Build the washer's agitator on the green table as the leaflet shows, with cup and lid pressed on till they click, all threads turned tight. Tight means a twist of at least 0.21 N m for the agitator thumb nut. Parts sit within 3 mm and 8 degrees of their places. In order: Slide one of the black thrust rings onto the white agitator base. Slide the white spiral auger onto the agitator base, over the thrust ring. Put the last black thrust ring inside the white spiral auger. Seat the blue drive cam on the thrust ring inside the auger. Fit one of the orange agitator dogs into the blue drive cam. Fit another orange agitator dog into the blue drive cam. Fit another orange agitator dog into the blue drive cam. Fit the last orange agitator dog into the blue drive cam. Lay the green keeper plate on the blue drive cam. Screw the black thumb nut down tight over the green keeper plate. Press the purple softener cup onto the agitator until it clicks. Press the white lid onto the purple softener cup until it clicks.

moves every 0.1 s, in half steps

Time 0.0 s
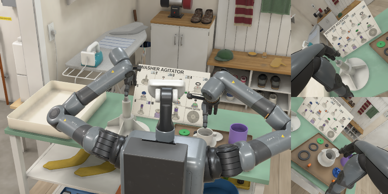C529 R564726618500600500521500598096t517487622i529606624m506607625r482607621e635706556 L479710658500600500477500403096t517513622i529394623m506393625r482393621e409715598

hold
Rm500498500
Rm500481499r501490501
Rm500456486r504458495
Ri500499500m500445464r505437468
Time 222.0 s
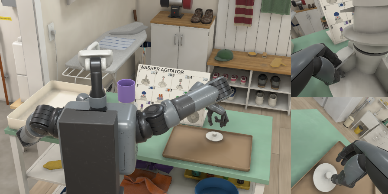C529 R589772682500600500599500489036t516521623i526573625m506573625r487540567e571683604 L454785704543588481459501409000t517462623i524446624m506446624r487446620e365753623

hold
R498516501
R496534501
R498544501
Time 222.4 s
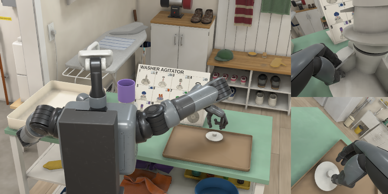C529 R588777682500600499599499489036t516521623i526573625m506573625r487540567e571684605 L454785704543588481459501409000t517462623i524446624m506446624r487446620e365753623

R498544501499500502500
R498540499
R498532499
R500526500
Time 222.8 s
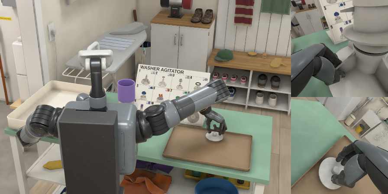C529 R588785682500600499599500489036t516521623i526573625m506573625r487540567e570688608 L454785704543588481459501409000t517462623i524446624m506446624r487446620e365753623

R499518502
R500510500
R500502500
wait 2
Rt500505500i499494500m500495500
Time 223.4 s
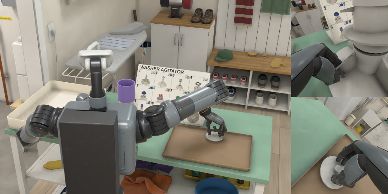C529 R588786682500600499599500489036t516521623i526573625m506573625r487540567e570689609 L454785704543588481459501409000t517462623i524446624m506446624r487446620e365753623

hold
Rt500505500i499494500m500495500
Rt500504500i499494500m500495500
Rt500504500i499494500m500495500
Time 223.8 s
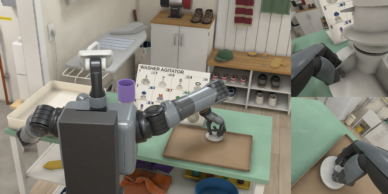C529 R588786682500600499599500489023t517526624i525566625m506567625r487540567e570689609 L454785704543588481459501409000t517462623i524446624m506446624r487446620e365753623

Rt500504500i499494500m500495500
Rt500504500i499493500m500495500
Rt500499500i500498499m500495500
Ri500499499m500495500
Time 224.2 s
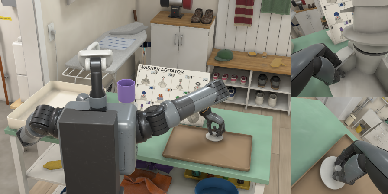C529 R588786682500600499599500489016t516528624i525560626m506561625r487540567e570689609 L454785704543588481459501409000t517462623i524446624m506446624r487446620e365753623

Rt501506499i500494499m500498499
Rt502517496i499490498m500496498r500500498
Rt502523493i499488496m500494496r500500497
Rt502521494
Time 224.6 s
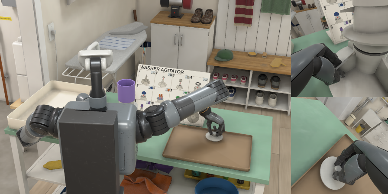C529 R588786682500600499599500489013t516529624i525559625m506560624r487540565e570689609 L454785704543588481459501409000t517462623i524446624m506446624r487446620e365753623

Rt503521494i499488496m500492497r500500497
R500492500i499487496m500492497r500500497 Lt506463480m500512494r500504498
R500476500r500500497
R498456501500496500500e502476486
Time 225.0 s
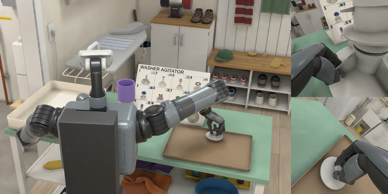C529 R588784682500600499599500489013t516530624i525559626m506560625r487540561e571688608 L454785705543588481459501409000t517462623i524446624m506446624r487446620e365753623

R491436502500486500500r500500497
R479420503500476500500
R464412505500468500500
R448412507500462500500t504521493i499486495m500491496r500501498
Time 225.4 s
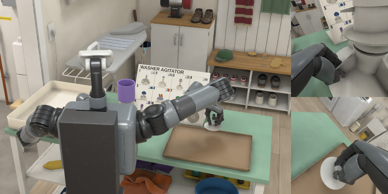C529 R584768683500600500600500506013t516530624i525559626m506560625r487540558e573682599 L454785704543588481459501409000t517462623i524446624m506446624r487446620e365753623

R438416508500462500500t504524492i499484494m500490495
R429420510500462500500t504526490i499483493m500489494r500501499
R425426511498462499500t504527490m500489495r500502499
R420430512498462501500e497480487
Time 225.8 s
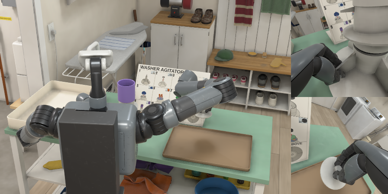C529 R569751685500600500594500534012t516530624i525559625m506559624r487542557e574678592 L454785704543588481459501409000t517462623i524446624m506446624r487446620e365753623

R416432511499460502500e494478490
R414434510499460502500
R414438510500462500500
R412440511500462500500
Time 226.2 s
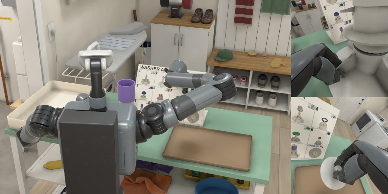C529 R551736687500600500580500560012t516530624i525559625m506560624r486543556e573674591 L454785704543588481459501409000t517462623i524446624m506446624r487446620e365753623

R411444513499462502500
R410444513499462502500
R410448513500462500500e483476518
R406448512500462500500e480472521
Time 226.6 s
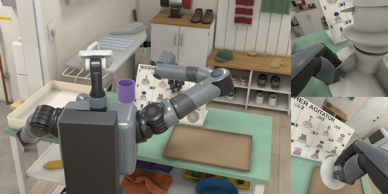C529 R531724689500600499559500580012t516530624i525559625m506560624r486543556e570670594 L454785704543588481459501409000t517462623i524446624m506446624r487446620e365753623

R406450512499462502500e477474523
R406452512499462502500
R403454513499462502500
R401458513500462500500
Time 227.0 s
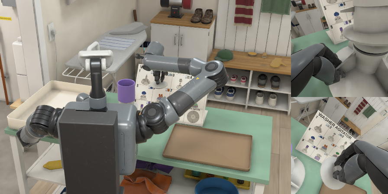C529 R510714692500600499534501594012t516530624i525559625m506560624r486543556e564664601 L454785704543588481459501409000t517462623i524446624m506446624r487446620e365753623

R401462513500462500500
R401466513501462502500e464476534
R399470512501460502500e460478535
R401480513501462502500e459484539
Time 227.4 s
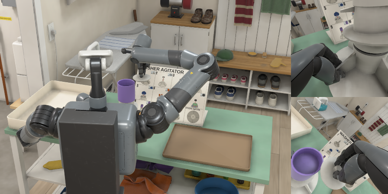C529 R489706694500600499506501600012t516530624i525559625m506560624r486543556e556660608 L454785704543588481459501409000t517462623i524446624m506446624r487446620e365753623

R408494512500466500500
R427510511500472500500
R452526508499478502500
R478526504501486502500
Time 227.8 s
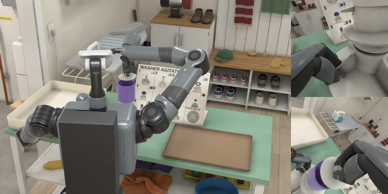C529 R473708696501600499484501599012t516530624i525559625m506560624r486543556e550659616 L454785704543588481459501409000t517462623i524446624m506446624r487446620e365753623

R494516500
R500504500500498500500
Rt505527490i499482493m500490496
hold
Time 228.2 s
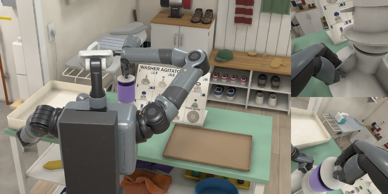C529 R472710696500600499481501598012t516530624i525559625m506560624r486543556e550660617 L454785704543588481459501409000t517462623i524446624m506446624r487446620e365753623

hold
R502506499501500504500
R503512497502500509500 Lt506463479r500503499
R502516499
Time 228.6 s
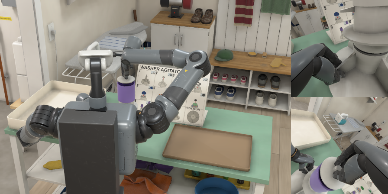C529 R472711696497600500481500598012t516530624i525559626m506560625r486543556e551661616 L454785704543588481459501409000t517462623i524446624m506446624r487446620e365753623

R502514501
R499512502
R499510502
R500510500
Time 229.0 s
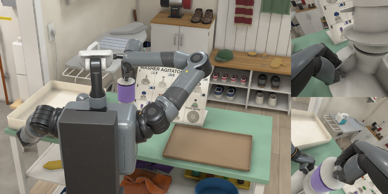C529 R472714696496600500481499598012t516530624i525559626m506560625r486543556e552662616 L454785704543588481459501409000t517462623i524446624m506446624r487446620e365753623

R500508500
R500506500
R499506502
hold
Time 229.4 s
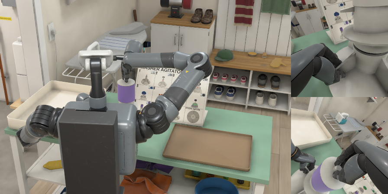C529 R472715696496600500481499598012t516530624i525559626m506560625r486543556e552663617 L454785704543588481459501409000t517462623i524446624m506446624r487446620e365753623

R500504500
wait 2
Rt505531487i498479490m500488494
R499506502t507543478i498473486m500482490
Rt508544477i498472486m500481490
R502508501t508544476
R502514501
R500520500
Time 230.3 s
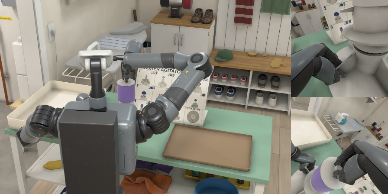C529 R472715696496600501481499598011t516531623i525558625m506559624r486543556e552663617 L454784704543588482459501409000t517462623i524446624m506446624r487446620e365753623

R500524500e498500501
R501526502
R501530502
R501532502t507544476i498474487m500479488
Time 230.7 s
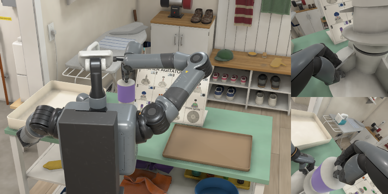C529 R472715696496600502481497598011t516531623i524558625m506559624r486543556e552662616 L454784704543588482459501409000t517462623i524446624m506446624r487446620e365753623

hold
R501532502
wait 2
R501524502
R501514502
R501506502
